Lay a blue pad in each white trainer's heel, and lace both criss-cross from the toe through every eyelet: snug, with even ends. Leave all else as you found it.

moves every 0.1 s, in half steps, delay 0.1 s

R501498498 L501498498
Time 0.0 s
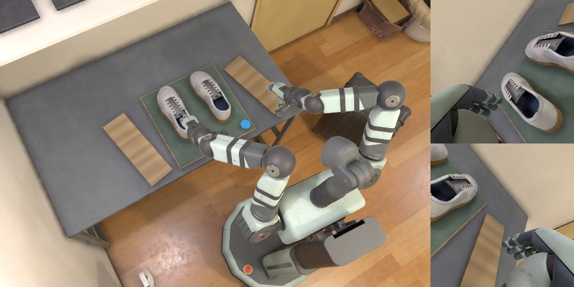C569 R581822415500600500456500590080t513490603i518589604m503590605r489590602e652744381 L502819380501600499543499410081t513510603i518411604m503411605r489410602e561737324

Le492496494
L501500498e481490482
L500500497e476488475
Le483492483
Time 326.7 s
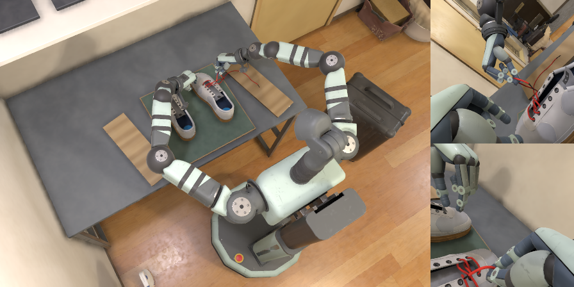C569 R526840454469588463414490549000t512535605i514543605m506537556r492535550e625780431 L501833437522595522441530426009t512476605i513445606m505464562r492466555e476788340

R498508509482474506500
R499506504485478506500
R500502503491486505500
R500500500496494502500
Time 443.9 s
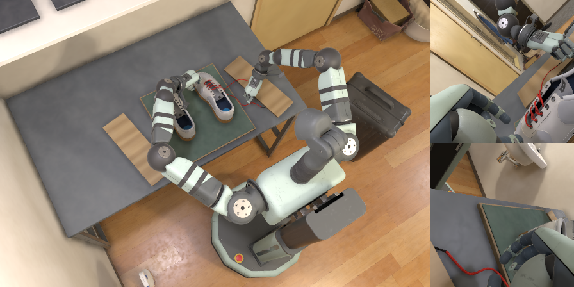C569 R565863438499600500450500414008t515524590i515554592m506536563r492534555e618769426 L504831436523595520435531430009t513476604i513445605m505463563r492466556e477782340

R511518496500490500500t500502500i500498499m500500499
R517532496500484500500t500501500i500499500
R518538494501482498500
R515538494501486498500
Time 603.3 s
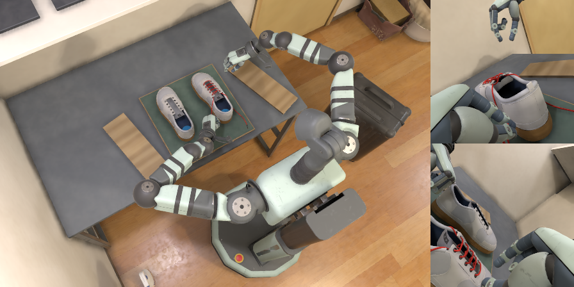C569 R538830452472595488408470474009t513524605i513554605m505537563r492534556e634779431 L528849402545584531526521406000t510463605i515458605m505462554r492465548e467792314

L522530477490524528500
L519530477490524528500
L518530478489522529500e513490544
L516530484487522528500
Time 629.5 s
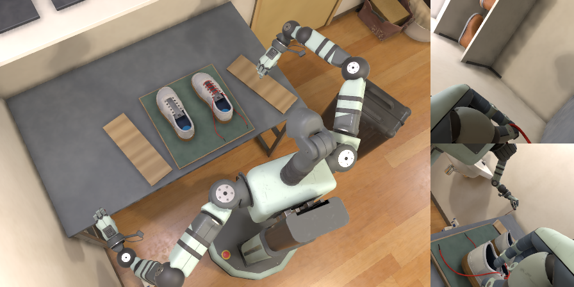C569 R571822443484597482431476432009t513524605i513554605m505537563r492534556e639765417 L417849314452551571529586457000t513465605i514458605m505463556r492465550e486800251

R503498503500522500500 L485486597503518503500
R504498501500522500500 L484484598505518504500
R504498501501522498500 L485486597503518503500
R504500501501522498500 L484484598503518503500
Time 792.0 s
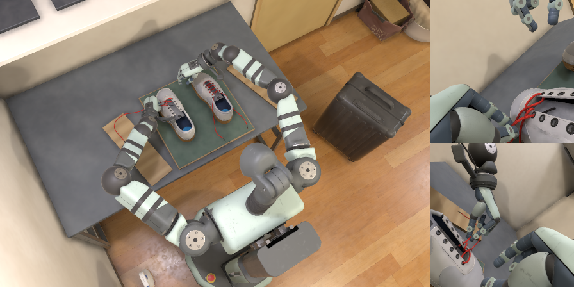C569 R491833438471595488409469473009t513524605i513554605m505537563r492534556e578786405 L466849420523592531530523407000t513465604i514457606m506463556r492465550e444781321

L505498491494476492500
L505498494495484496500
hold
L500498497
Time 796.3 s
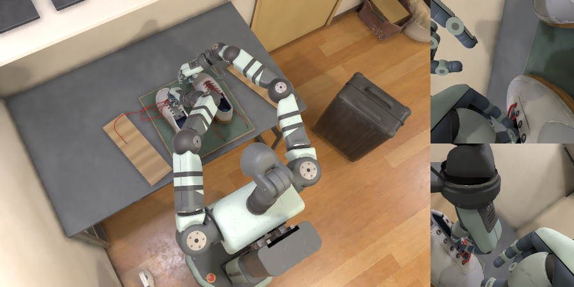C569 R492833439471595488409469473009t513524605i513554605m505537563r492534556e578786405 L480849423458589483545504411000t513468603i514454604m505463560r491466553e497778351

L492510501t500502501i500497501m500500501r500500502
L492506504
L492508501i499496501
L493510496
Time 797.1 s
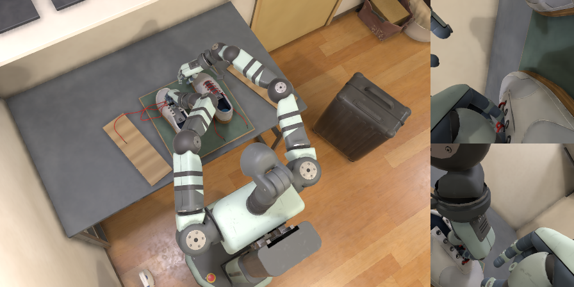C569 R491833438471595488409469473009t513524605i513554605m505537563r492534556e578786405 L477854423456588483545504411002t512471605i513450605m505463562r491466556e497781352

Lt501500500
hold
Lt501498500i500501500
Lt501495500i501504500
L498502496t501495500i501505500
Lt501495500i501505500
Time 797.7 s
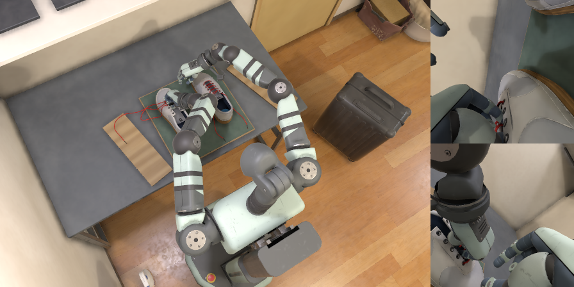C569 R491833438471595488409469473009t513524605i513554605m505537563r492534556e578786405 L477854423456588482545504411000t512470605i513451605m505463562r491466556e497782352

Lt501495500i501506500
Lt501495500i501506499
L501502496t500495500i501507499
Lt500495499i501507498
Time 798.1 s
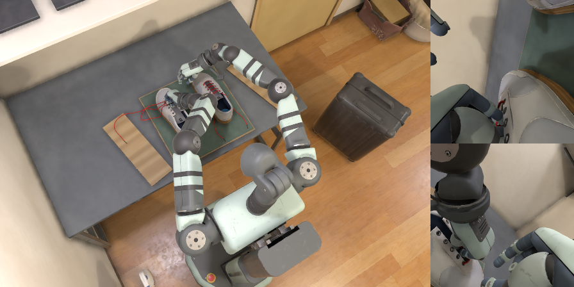C569 R491833438471595488409469473009t513524605i513554605m505537563r492534556e578786405 L477854423456588483545505411000t512464605i514454606m505463562r491466556e497782352

Li501505499
Lt501490497i501510497m500500499r500500498
Li502511496m500500497
L501500496502502494500t501490497r500500497
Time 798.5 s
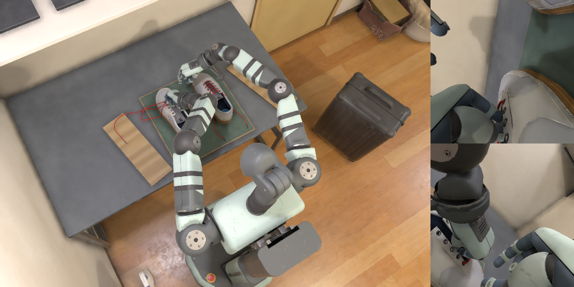C569 R491833438471595488409469473009t513524605i513554605m505537563r492534556e578786405 L477854423456588483545505411000t512463605i514456606m505463562r491466555e497782352

L501498496505502488500m500500497
L501494496509504479500m500500497r500500498
L502492494514506473500r500500498
L501488493517506467500t501491497i501510496m500500497r500500498
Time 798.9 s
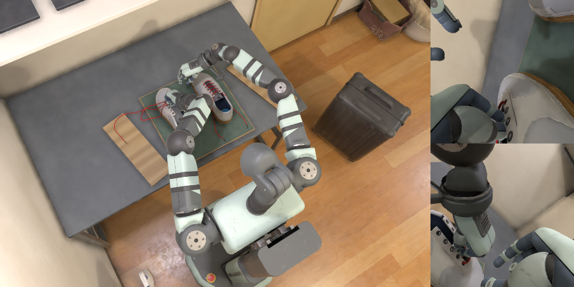C569 R492833439471595488409469473009t513524605i513554605m505537563r492534556e578786405 L478853423465593488543504410000t512463605i515456606m505463558r491466552e492778350

L499486492519506464500t501493498i500508497r500500498
L498486493519506464500m500500499r500499499e415488461
L498488493520508467500e417500460
L499488494520510470500m500500501
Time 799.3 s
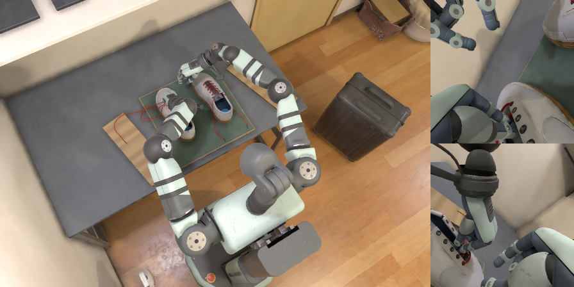C569 R491833438471595488409469473009t513524605i513554605m505537563r492534556e578786405 L479851423489599501540506409000t511463605i514456606m505463556r491465550e475773344

L501488496521514468500
L501490496521514468500
L501492496523514469500
L503492497524510471500
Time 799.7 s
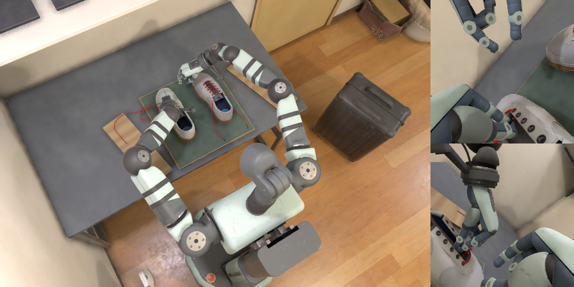C569 R491833438471595488409469473009t513524605i513554605m505537563r492534556e579786405 L479849423511598516533511406000t511463605i514456606m505463557r491465550e459774334

L503490500526506472500
L506490499527504473500
L506490499526502475500r500500501
L504492498521500481500
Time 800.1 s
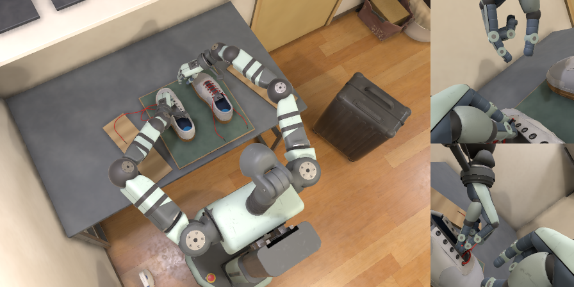C569 R491833438471595488409469473009t513524605i513554605m505537563r492534556e578786405 L481847424531589532532522408000t511463605i514456606m505463557r491465550e449779326

L503494500513500487500
L504496498507500495500
hold
hold
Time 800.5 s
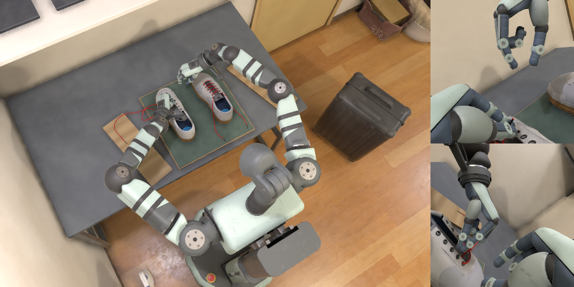C569 R491833438471595488409469473009t513524605i513554605m505537563r492534556e578786405 L481845424538584540534527410000t511463605i514456606m505463557r491465551e445784323

hold
L498494499502498494500
L498490499505494488500
L500480497507488482500
L500472497509484476500e487518487
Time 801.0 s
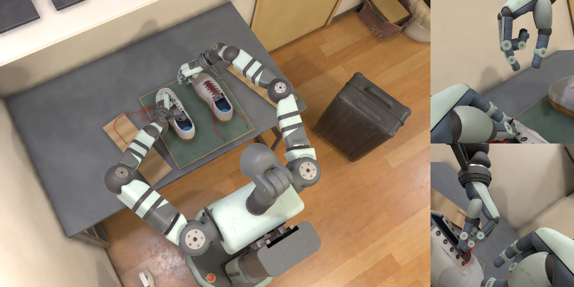C569 R491833438471595488409469473009t513524605i513554605m505537563r492534556e578786405 L481844424540582541537527411000t511463605i514456606m505463557r491465551e444784322

L500468497511482471500
L498468496513480469500
L500464497513480469500
L500460497513480469500
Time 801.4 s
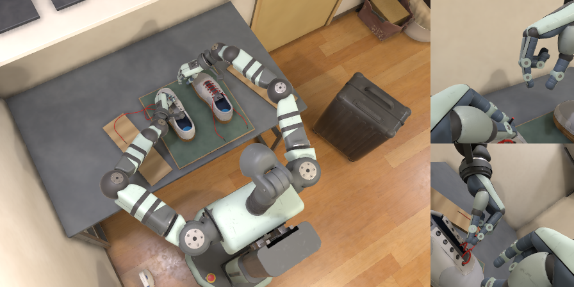C569 R491833438471595488409469473009t513524605i513554605m505537563r492534556e578786405 L481838424549570552553524418000t511463605i514456606m505463557r491465551e441787319

L501452496513480469500
L497438495514480470500
L495416496512484476500
L492398494509488479500
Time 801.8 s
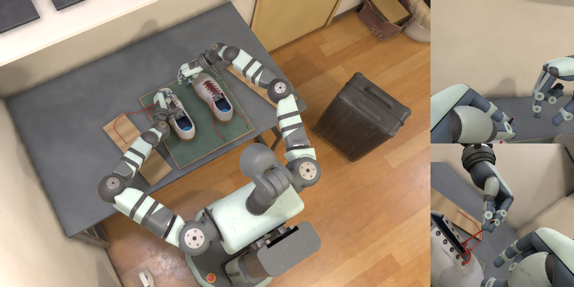C569 R491833438471595488409469473009t513524605i513554605m505537563r492534556e578786405 L481828424554553565568517429000t511463605i514456606m505463557r491465551e439788315

L492386494507490482500e498462483
L492388494506490484500e501462486
L491386495507490485500e506458489
L492388494507490485500e509456489
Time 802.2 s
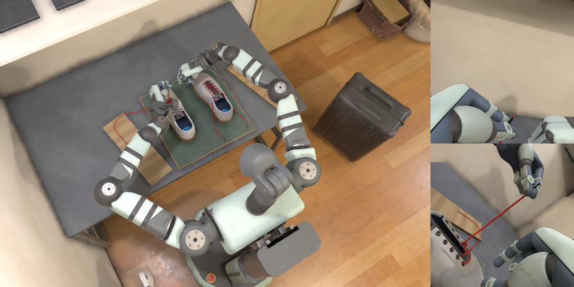C569 R491833438471595488409469473009t513524605i513554605m505537563r492534556e578786405 L479806424555542572576511436000t511463605i514456606m505463557r491465551e438780311

L492386494507490485500e512456492
L492386494506490487500e515456497
L492390494506490487500
L492392494506490487500
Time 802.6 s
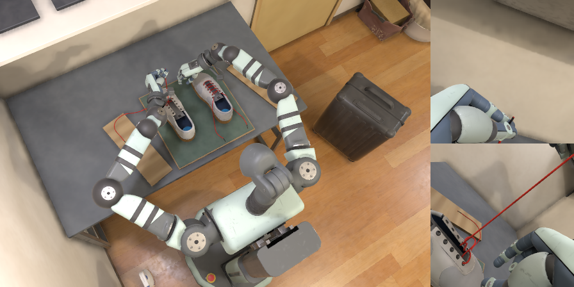C569 R491833438471595488409469473009t513524605i513554605m505537563r492534556e578786405 L477783423554532578581505442000t511463605i514456606m505463557r491465551e441771309

L495414493503492490500
L498434496502496494500
L501454498
L500466500
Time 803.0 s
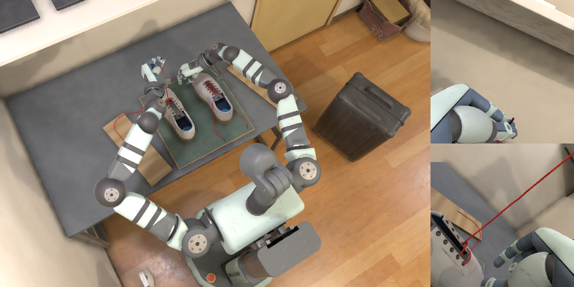C569 R491833438471595488409469473009t513524605i513554605m505537563r492534556e578786405 L476764422552526581584500446000t511463605i514456606m505463557r491465551e444763308

L501482498
hold
hold
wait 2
L485504496
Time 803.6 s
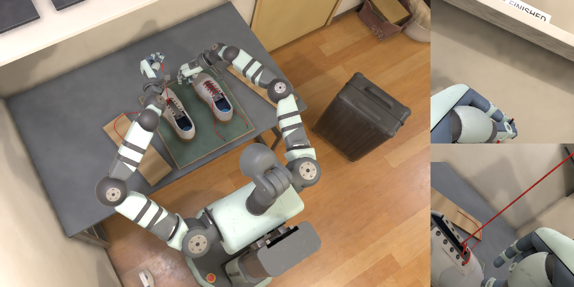C569 R491833438471595488409469473009t513524605i513554605m505537563r492534556e578786405 L476760422552526581584500446000t511463605i514456606m505463557r491465551e445761308

L467510493
L435518491
L414526488
L396534487499502502500e467546470
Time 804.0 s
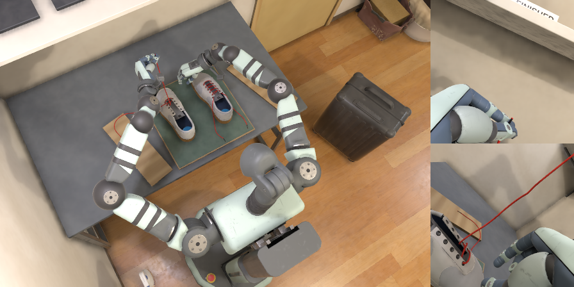C569 R491833438471595488409469473009t513524605i513554605m505537563r492534556e578786405 L469762421552526581584500446000t511463605i514456606m505463557r491465551e443763305

L394538487499506504500
L395544489500510510500
L401548491499516514500
L414558491499522520500
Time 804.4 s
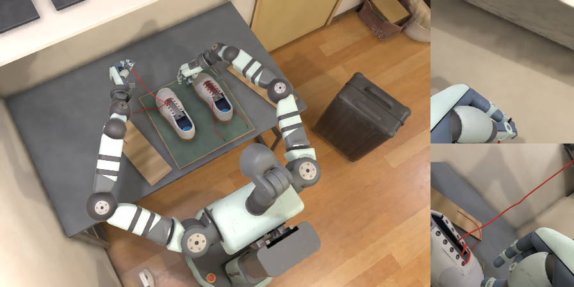C569 R491833438471595488409469473009t513524605i513554605m505537563r492534556e578786405 L450768420554527580583502444000t511463605i514456606m505463557r491465551e436772299

L434568492499526523500
L472580493500528526500
L512584495498528527500
L538588495498528527500
